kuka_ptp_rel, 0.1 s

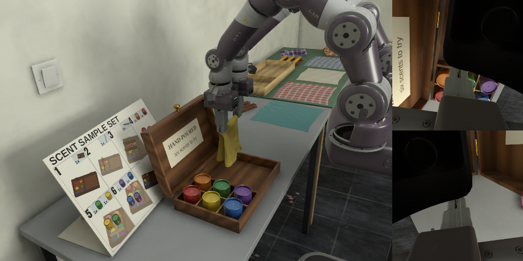R joints -32 33 14 83 1 49 -58, 446 62 197, 0 1 -100, 100 0 0, 2. L joints -1 18 23 98 1 41 -89, 445 181 194, 0 -1 -100, -100 0 0, 2. Torso joints 733. Base. Camera 17 997 650, 48 -75 -45, -86 -51 -6

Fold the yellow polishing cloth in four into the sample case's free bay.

R: PTP_REL {A1 0.15, A2 -0.14, A3 0.06, A4 0.17, A5 0.08, A6 -0.12, A7 -0.20}
R: GRIP(2.5)
L: PTP_REL {A1 -0.20, A2 0.00, A3 -0.02, A4 -0.02, A5 -0.10, A6 0.04, A7 0.28}
L: GRIP(0.0)
SET_base({forward 0.0, left 9.2, turn_left -0.03})
